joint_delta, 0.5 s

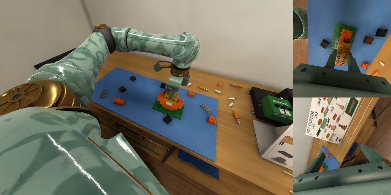R joints 78 117 -38 137 -88 70 -137, 385 -378 298, 64 19 -74, -36 -78 -51, 110. L joints 107 49 -92 114 129 -109 32, 471 208 123, 0 0 -100, 93 36 0, 31. Torso joints 234. Base. Head 47 49. Camera 165 57 465, 44 48 -75, 74 -68 0

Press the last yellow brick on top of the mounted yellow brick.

R500500501500500500500500 L486503497509476510501469
